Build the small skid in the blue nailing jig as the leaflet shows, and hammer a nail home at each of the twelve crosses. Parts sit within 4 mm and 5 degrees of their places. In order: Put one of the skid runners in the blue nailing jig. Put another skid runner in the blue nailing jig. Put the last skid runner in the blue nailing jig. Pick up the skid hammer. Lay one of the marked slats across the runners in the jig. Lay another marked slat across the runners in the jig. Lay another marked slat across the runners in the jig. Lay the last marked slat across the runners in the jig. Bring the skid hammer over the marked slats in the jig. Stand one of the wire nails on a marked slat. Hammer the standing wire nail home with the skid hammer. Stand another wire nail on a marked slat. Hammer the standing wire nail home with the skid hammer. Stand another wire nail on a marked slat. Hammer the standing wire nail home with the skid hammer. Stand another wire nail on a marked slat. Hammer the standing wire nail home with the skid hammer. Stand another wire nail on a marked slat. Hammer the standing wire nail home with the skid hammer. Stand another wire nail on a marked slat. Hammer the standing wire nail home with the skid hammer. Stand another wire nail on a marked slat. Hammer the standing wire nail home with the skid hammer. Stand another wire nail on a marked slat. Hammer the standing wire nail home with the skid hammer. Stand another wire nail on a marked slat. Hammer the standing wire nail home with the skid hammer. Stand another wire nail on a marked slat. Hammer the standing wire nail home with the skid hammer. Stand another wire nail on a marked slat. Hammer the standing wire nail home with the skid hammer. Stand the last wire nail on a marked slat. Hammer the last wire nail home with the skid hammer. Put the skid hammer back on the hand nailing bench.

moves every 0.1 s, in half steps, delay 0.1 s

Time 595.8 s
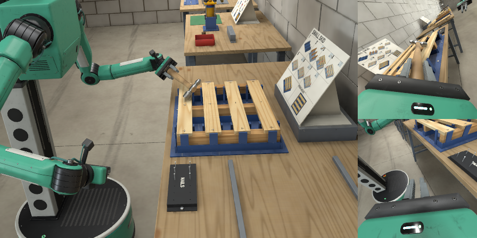C527 R433669503526546585596500471014e334633494 L487659680541502409431566470032e373670737

L510512506487500534500
L508512506487502534500
L506512504487502534500
L506512504487500534500
L506514504487500534500
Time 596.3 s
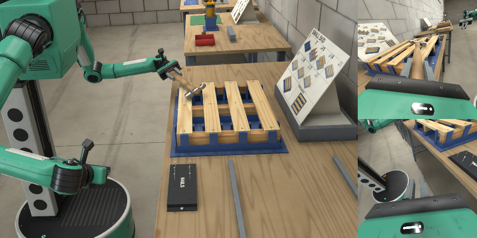C527 R433669503526546585596500471014e334633494 L490662681539504408413535464032e376668740

L504514504487502534500
L502514504487502534500
L502510502489500530500
L500508502491500524500
L498508502492500514500
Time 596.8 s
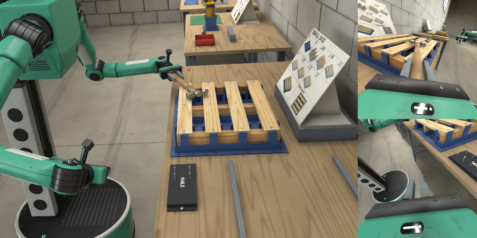C527 R433669503526546585596500471014e334633494 L491665682538506408407501462032e379667742

hold
L498504500
hold
L498504500498500500528
hold
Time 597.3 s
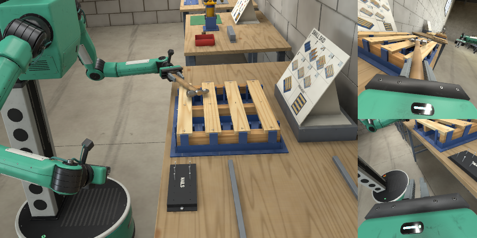C527 R433669503526546585596500471014e334633494 L491666682537506407408494462035e379666743

hold
hold
hold
hold
L498494504
L490480518
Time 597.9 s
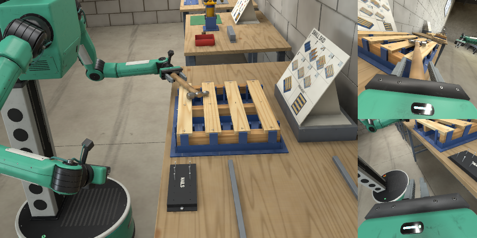C527 R433669503526546585596500471014e334633494 L491666682537505407408493462060e379667742

L483462538498500498500
L476448559498500494500
L472444569498500490500
L474452561496500490500
L479464547496500492500
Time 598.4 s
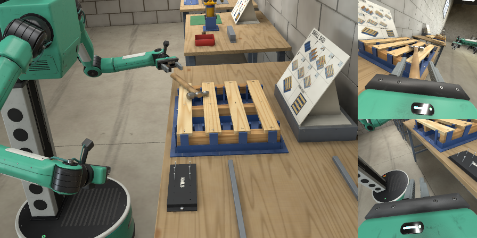C527 R433669503526546585596500471014e334633494 L486655695538502408408497462060e374663749

L489480524498502494500
hold
hold
hold
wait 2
L500502502
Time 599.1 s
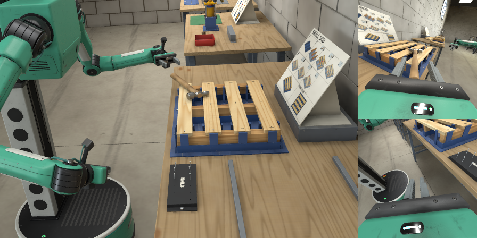C527 R433669503526546585596500471014e334633494 L484652699537499407407500463060e372662751

hold
hold
hold
L504516490498498502500
L509536478498498504500
L513546468496498504500
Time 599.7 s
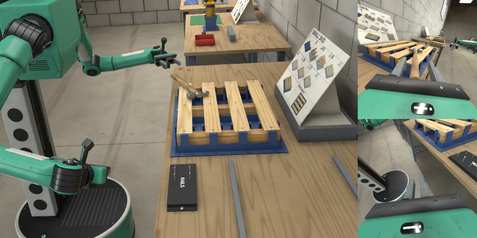C527 R433669503526546585596500471014e334633494 L485653698538499407407499462060e372663750

L515548464496498504500
L515540462496498504500
L515528462
L513516464
L513510468
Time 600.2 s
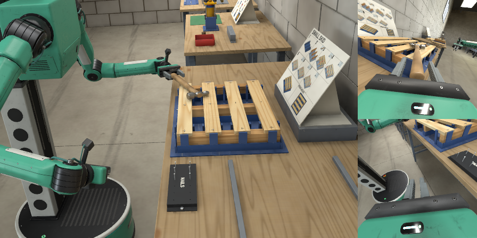C527 R433669503526546585596500471014e334633494 L489665688539498408408495461060e375667742

L511504474
L507502476
L504500486
hold
hold
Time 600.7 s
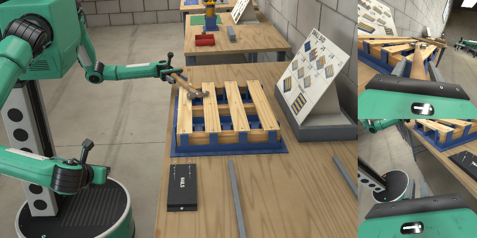C527 R433669503526546585596500471014e334633494 L492666681539498408408495461060e378669738

L498498502500500500460
L498498502500500500460
L498498502500500500460
L498498502500500500468
hold
